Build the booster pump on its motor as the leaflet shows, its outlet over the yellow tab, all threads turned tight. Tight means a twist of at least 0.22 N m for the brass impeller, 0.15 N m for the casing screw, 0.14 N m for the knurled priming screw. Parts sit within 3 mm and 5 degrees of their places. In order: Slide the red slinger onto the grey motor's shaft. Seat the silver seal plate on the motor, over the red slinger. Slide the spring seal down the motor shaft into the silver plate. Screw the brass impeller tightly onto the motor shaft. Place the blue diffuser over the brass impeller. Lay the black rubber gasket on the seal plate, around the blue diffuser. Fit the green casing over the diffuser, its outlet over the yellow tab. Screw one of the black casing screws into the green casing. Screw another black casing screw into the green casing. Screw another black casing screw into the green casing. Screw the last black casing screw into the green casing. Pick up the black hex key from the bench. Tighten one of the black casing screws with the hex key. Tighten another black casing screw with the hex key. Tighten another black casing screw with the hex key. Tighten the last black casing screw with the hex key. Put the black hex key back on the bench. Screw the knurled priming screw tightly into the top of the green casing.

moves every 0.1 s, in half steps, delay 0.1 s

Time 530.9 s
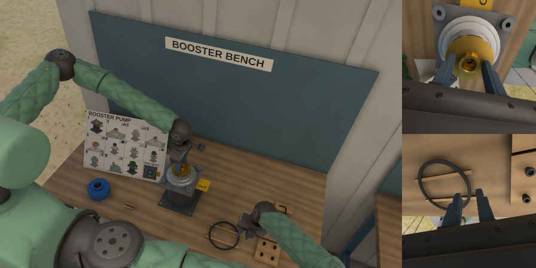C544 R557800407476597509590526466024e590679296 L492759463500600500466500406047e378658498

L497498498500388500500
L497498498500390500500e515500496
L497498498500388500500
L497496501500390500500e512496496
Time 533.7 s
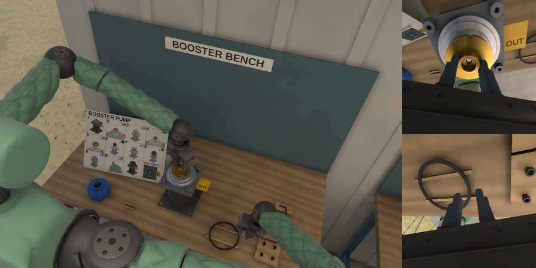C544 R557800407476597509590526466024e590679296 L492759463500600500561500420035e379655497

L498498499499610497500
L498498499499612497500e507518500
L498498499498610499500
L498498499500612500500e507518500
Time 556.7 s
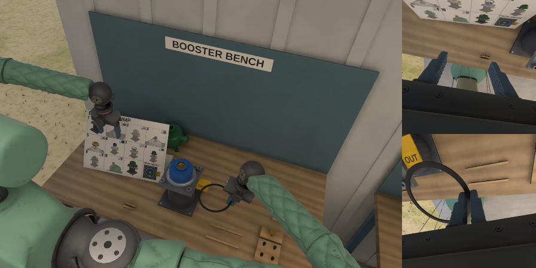C544 R540759422476597509590525466008e591674299 L415736487500600500593500464072e291658491

R438424562e512476588
R434438568e509474608
R427450574e506474618
R424470579e500476631
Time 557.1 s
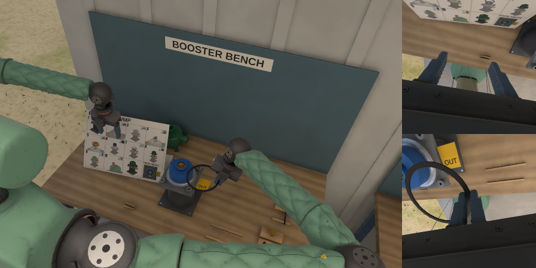C544 R527745436476597509590525466008e593670316 L415736487500600500593500464072e291659491

R423488581
R422512578
R431530569
R453542543
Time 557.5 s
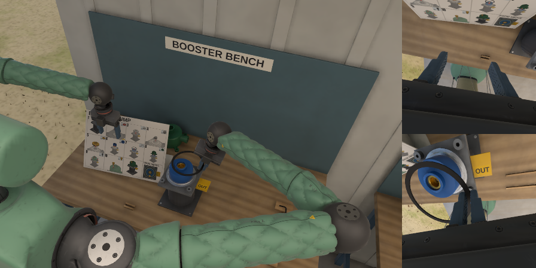C544 R511745453476597509590525466008e592666341 L415736487500600500593500464072e291659491

R479542520501502498500e492512550
R493528503e494506530
hold
hold
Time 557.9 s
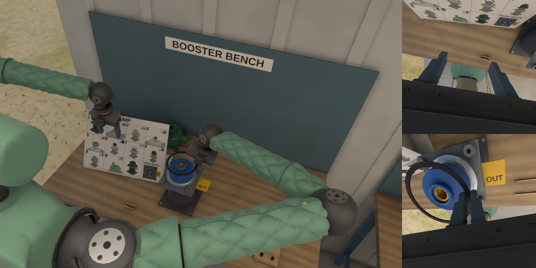C544 R507752457477597509590525465008e591667352 L415736487500600500593500464072e291659491

hold
R497506501
R497514501499498502500
R498522499
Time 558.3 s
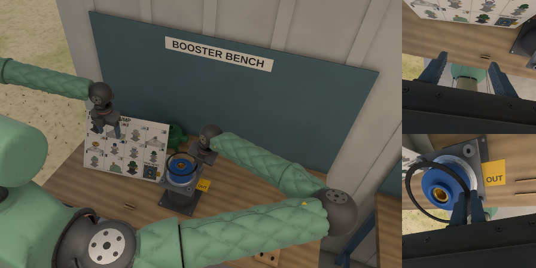C544 R507754457477597509590525465008e591668352 L415736487500600500593500465072e291659491

R498526499
R497536498
R497544498
R498544499
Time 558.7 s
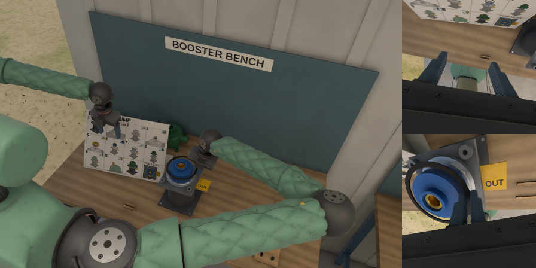C544 R507761457476597508590526466008e590670353 L415736487500600500593500464072e291659491

R498542499
R497528498e495510521
R497516498501500498510
R499506497501500498505
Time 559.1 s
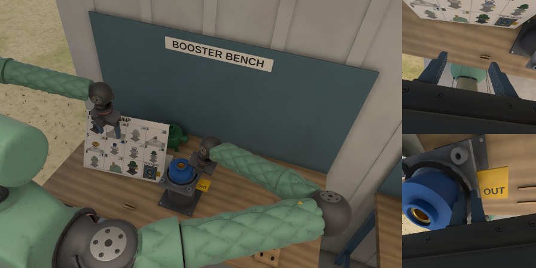C544 R507769457476597508590526466008e590674355 L415736487500600500593500464072e291659491

R502500497500500500500
hold
hold
hold
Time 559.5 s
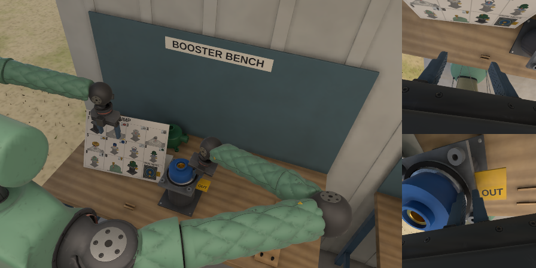C544 R508769457476597509591525466013e590674355 L415736487500600500593500464072e291659491

R499496497
R509494494
R516492491
R522498489
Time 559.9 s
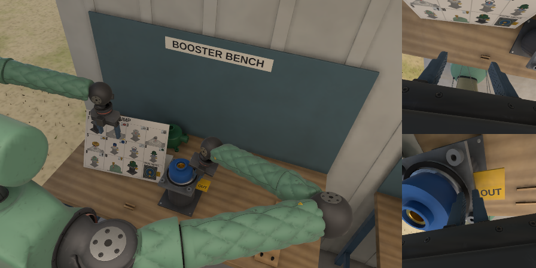C544 R509769457476597509591525466013e590674354 L415736487500600500593500464072e291659491

R525508488502500501500
R515514493
R501512498
R491506503
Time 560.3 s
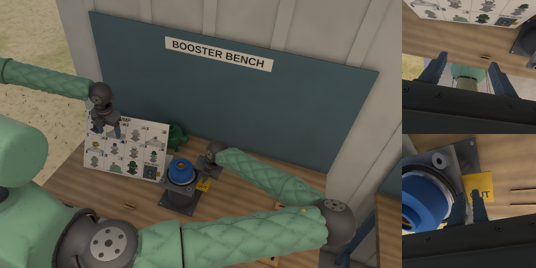C544 R513771455475596509590526466013e591675349 L415736487500600500593500465072e291659491

R488500504
R486496503
R490496500
R493496500
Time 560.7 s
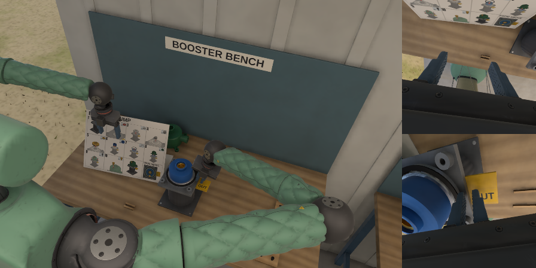C544 R511772456475597509590526466013e591675351 L415736487500600500593500464072e291659491

R497496498
R502496497
R509496494
R512484494
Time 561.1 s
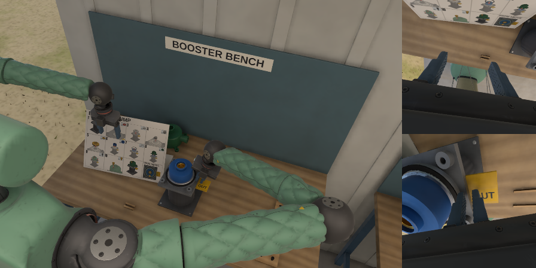C544 R512772456475596509590526466013e591675351 L415736487500600500593500464072e291659491

R509472494e500488500
R505464496
R502464497
R501478496
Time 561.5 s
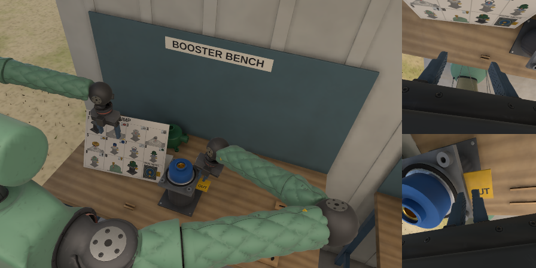C544 R514766455475596509590526466013e591673348 L415736487500600500593500464072e291658491

hold
R498496499
hold
R498494499500500500517 L499498502500500500496
